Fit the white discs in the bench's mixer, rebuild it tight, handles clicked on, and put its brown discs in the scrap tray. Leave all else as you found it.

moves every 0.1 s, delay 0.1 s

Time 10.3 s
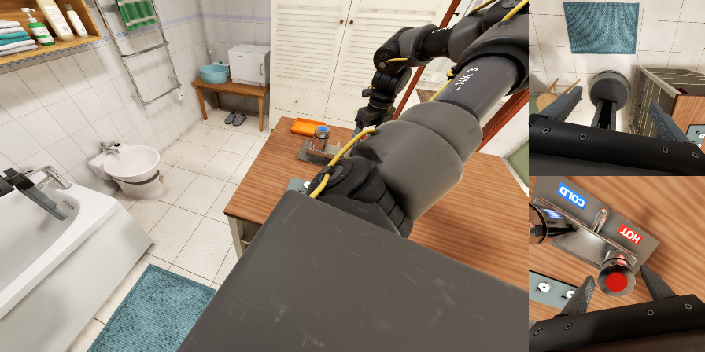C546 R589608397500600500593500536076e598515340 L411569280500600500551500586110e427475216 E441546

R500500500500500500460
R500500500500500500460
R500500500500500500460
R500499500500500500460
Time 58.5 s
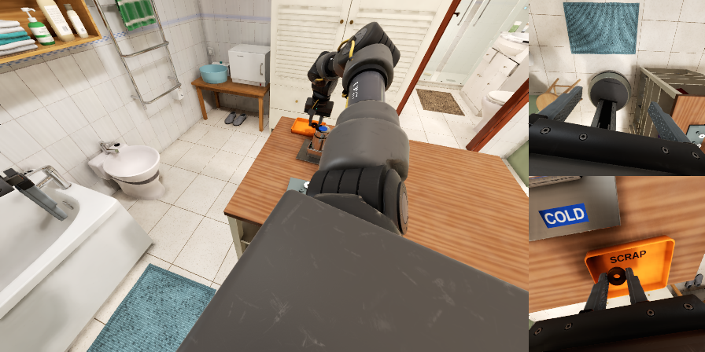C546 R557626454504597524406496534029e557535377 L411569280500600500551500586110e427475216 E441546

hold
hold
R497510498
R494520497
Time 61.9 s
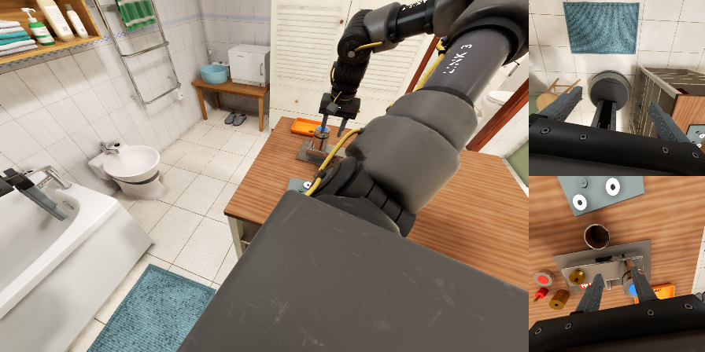C546 R557600391502600509406498534046e590503340 L411569280500600500551500586110e427475216 E441546

R501521442495500501500
R501527446495500501500
R502533450495500501500
R501536459
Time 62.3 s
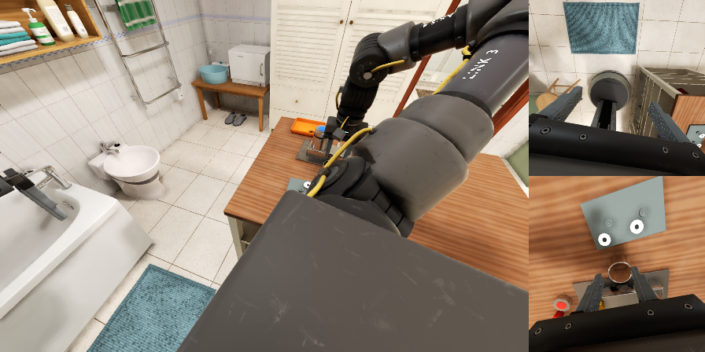C546 R558610370500600503406499534046e596506335 L411569280500600500551500586110e427475216 E441546

R501534472497500500500
R500525486498500500500
R500513495
hold
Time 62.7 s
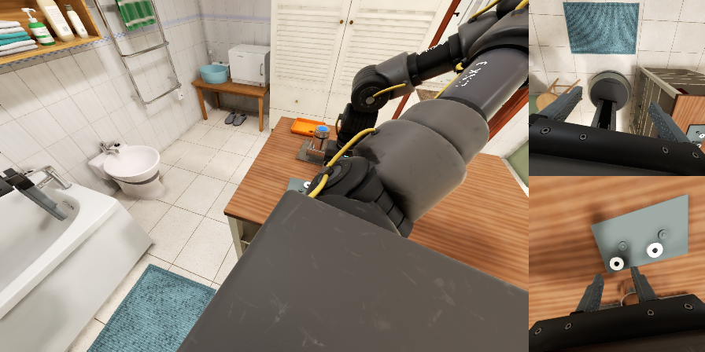C546 R558621362500600500406500534046e598511337 L411569280500600500551500586110e427475216 E441546

hold
hold
R500500500
R500503500
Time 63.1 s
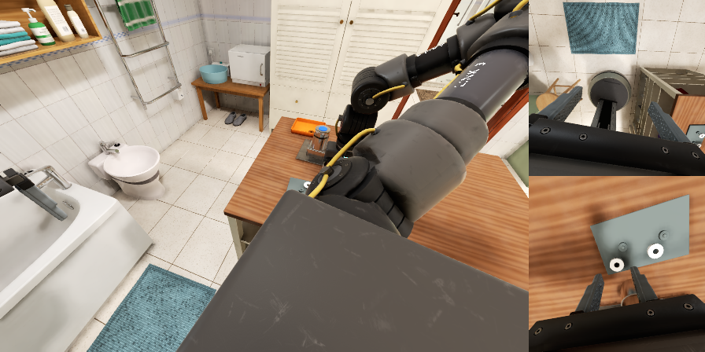C546 R558621362500600500406500534046e598511337 L411569280500600500551500586110e427475216 E441546

R500513500
R500525501
R500532501
R500532501
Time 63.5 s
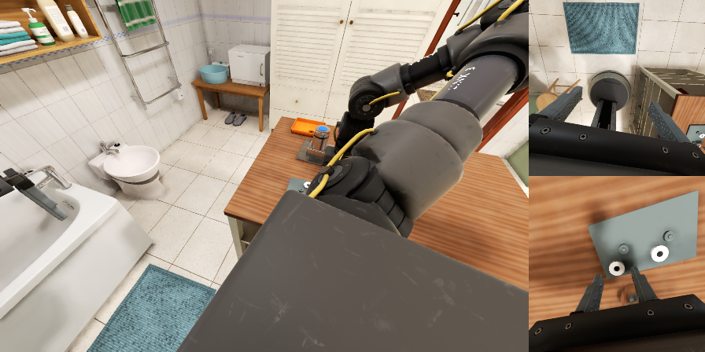C546 R558629363500600500406500534046e598516342 L411569280500600500551500586110e427475216 E441546

R500520500
R500508499
hold
R500499499
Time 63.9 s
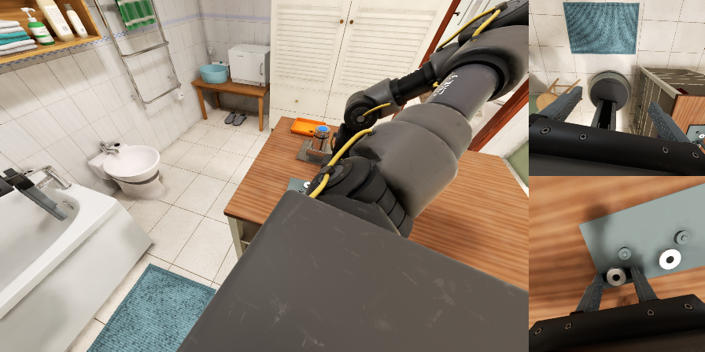C546 R558634362500600500406500534046e597520345 L411569280500600500551500586110e427475216 E441546

hold
R500500501500500500460
R500500500500500500460
R500500499500500500460
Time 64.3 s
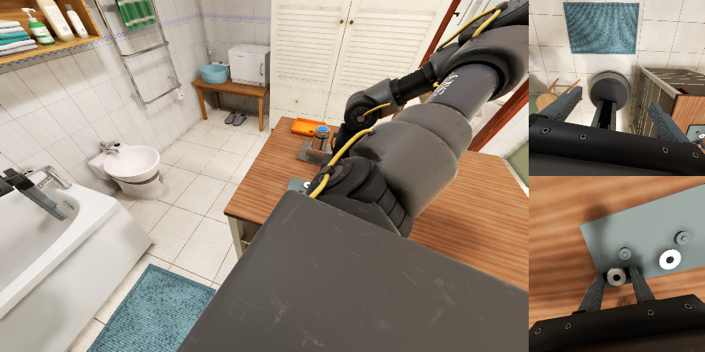C546 R558634362500600500406500534029e597520345 L411569280500600500551500586110e427475216 E441546

R500499499500500500471
hold
hold
R501492501500498500500
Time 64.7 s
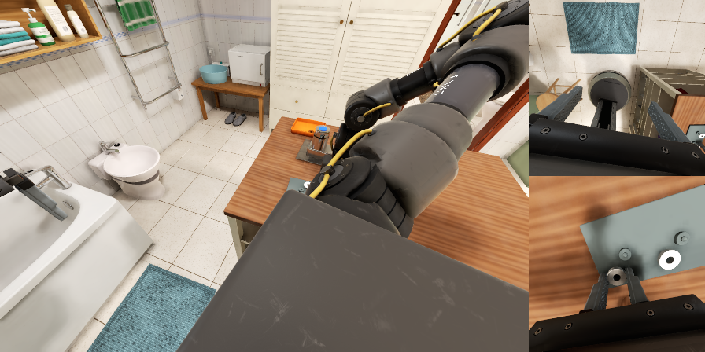C546 R558634362500600500406500534029e597520345 L411569280500600500551500586110e427475216 E441546

R502478502500495500500
R507465508500491500500
R516459518500486500500
R526461529500483500500
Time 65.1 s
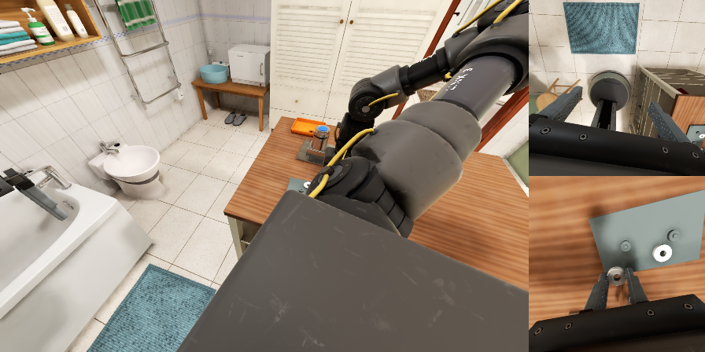C546 R561623366500600500403500523029e598512338 L411569280500600500551500586110e427475216 E441546

R532470536500482500500
R536479541500482500500
R539486544500481500500
R539492545500481500500
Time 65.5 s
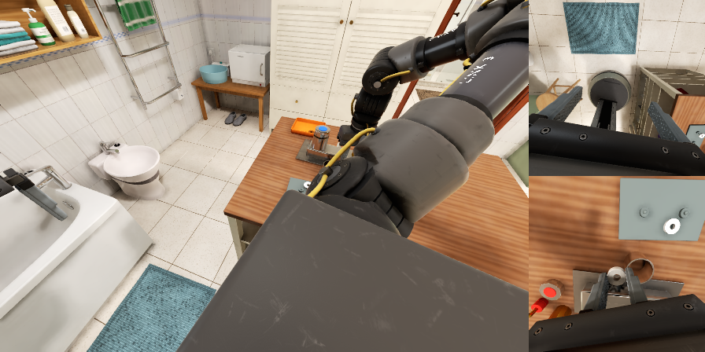C546 R575613381500600500400500498029e597507335 L411569280500600500551500586110e427475216 E441546

R538497543500482500500
R533503537501485499500
R523507526501489499500
R512509513500493499500
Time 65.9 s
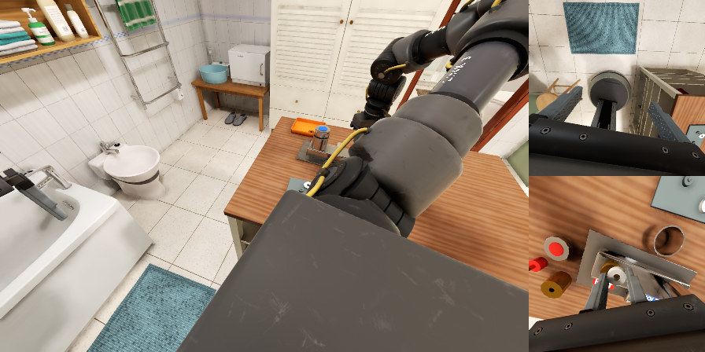C546 R588613396500600500403500478029e593510342 L411569280500600500551500586110e427475216 E441546

R505505505
hold
R500499499501500500500
hold
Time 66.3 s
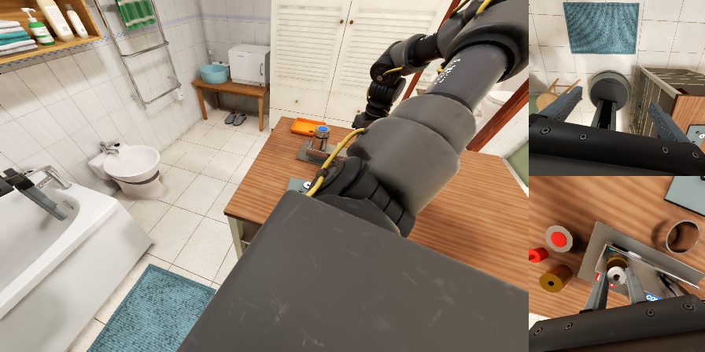C546 R589615397500600500403500475029e593511343 L411569280500600500551500586110e427475216 E441546

hold
R500505500
R500510501
R499515501
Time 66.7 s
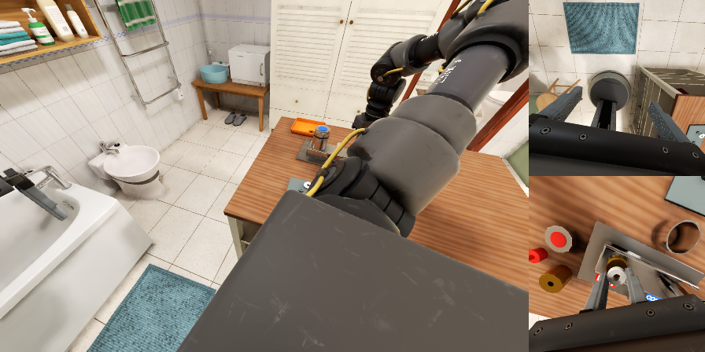C546 R589616397500600500403500475029e593512344 L411569280500600500551500586110e427475216 E441546

R499515500
R499511499
hold
hold
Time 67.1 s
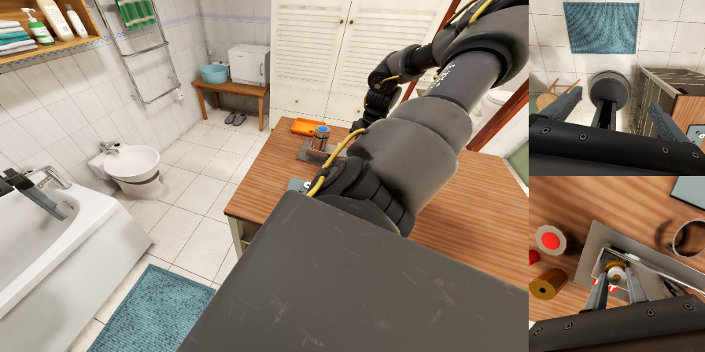C546 R589620397500600500403500475029e593514345 L411569280500600500551500586110e427475216 E441546

R500501500500500500519
hold
hold
hold
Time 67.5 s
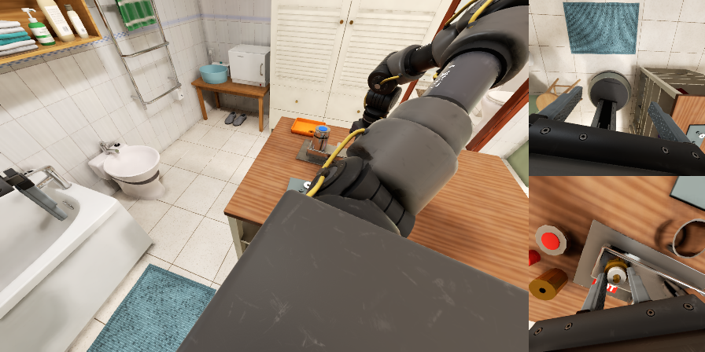C546 R589621397500600500403500475048e593514345 L411569280500600500551500586110e427475216 E441546

hold
hold
R500497499500499500500
R502489500500495500500
R505480500500491500500
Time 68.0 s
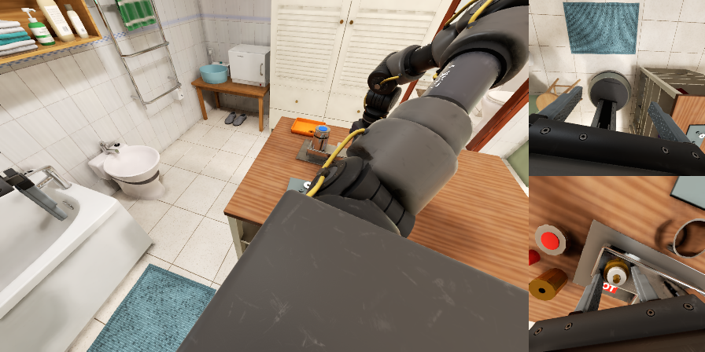C546 R589620397500600500403500474048e593513345 L411569280500600500551500586110e427475216 E441546

R514473499500486500500
R522473498500482500500
R531478498500480500500
R536486498500480500500e500494494
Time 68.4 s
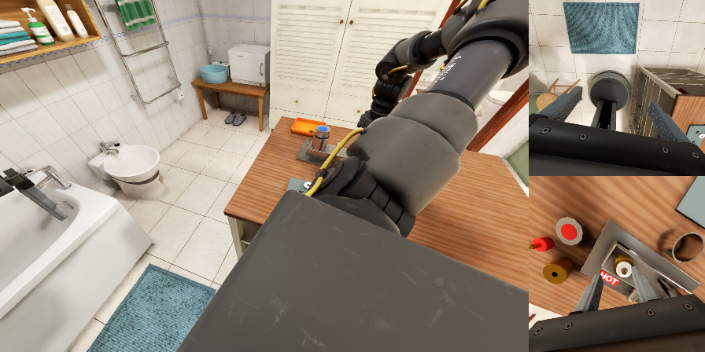C546 R595610397500600500411500455048e592506341 L411569280500600500551500586110e427475216 E441546

R540494498500480500500
R540499499500480500500
R540503498500480500500
R540506498500480500500
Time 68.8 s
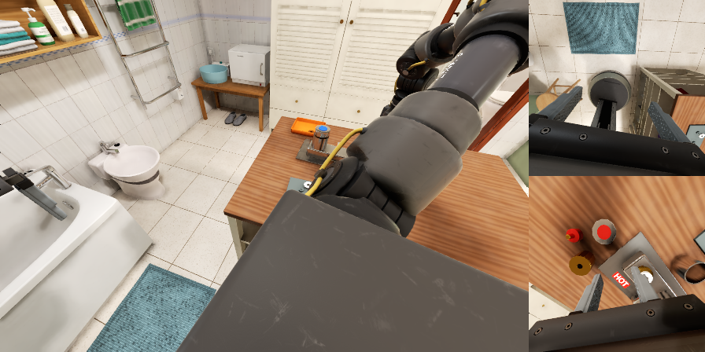C546 R610608396500600500426500432048e592507341 L411568280500600500551500586110e427475216 E441546

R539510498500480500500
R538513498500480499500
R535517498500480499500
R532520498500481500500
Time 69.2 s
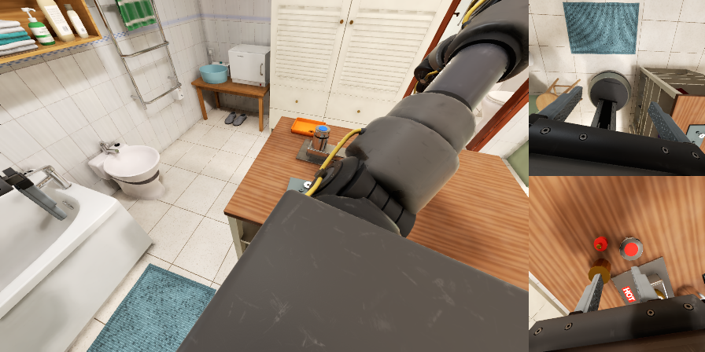C546 R626612396500600500448500415048e594513344 L411568280500600500551500586110e427475216 E441546

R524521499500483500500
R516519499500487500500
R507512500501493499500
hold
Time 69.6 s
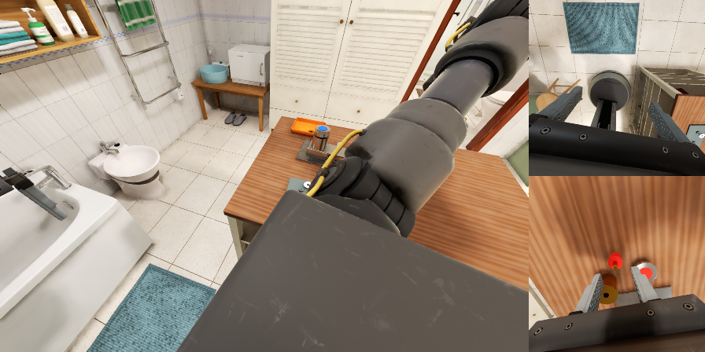C546 R634620395499600499467499406048e595521347 L411568280500600500551500586110e427475216 E441546

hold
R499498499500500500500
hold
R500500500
